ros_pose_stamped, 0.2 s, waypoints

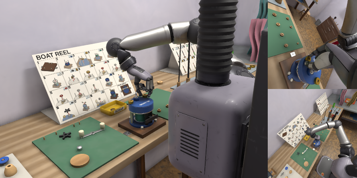R 398 -162 111, 0 0 -100, -90 -43 0, 10, tips 13 23 104, 13 55 105, 6 37 62, -8 34 55. Base. Camera -158 409 429, 69 -64 -35, -69 -72 -5
pose: {position: {x: 0.3981, y: -0.1616, z: 0.1109}, orientation: {x: 0.846, y: -0.533, z: 0.000, w: 0.001}}
gripper: {position: 0.0098}
thumb: {thumb_x: 0.0130, thumb_y: 0.0234, thumb_z: 0.1044}
index: {index_x: 0.0129, index_y: 0.0549, index_z: 0.1054}
middle: {middle_x: 0.0055, middle_y: 0.0368, middle_z: 0.0622}
ring: {ring_x: -0.0081, ring_y: 0.0338, ring_z: 0.0551}
base: {forward: 0.0000, left: 0.0000, turn_left: 0.000}

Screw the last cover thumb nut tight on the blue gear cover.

pose: {position: {x: 0.3983, y: -0.1616, z: 0.1103}, orientation: {x: 0.839, y: -0.544, z: 0.000, w: 0.001}}
gripper: {position: 0.0045}
thumb: {thumb_x: 0.0120, thumb_y: 0.0274, thumb_z: 0.1044}
index: {index_x: 0.0129, index_y: 0.0499, index_z: 0.1054}
middle: {middle_x: 0.0055, middle_y: 0.0369, middle_z: 0.0623}
ring: {ring_x: -0.0080, ring_y: 0.0338, ring_z: 0.0549}
base: {forward: 0.0000, left: -0.0001, turn_left: 0.000}
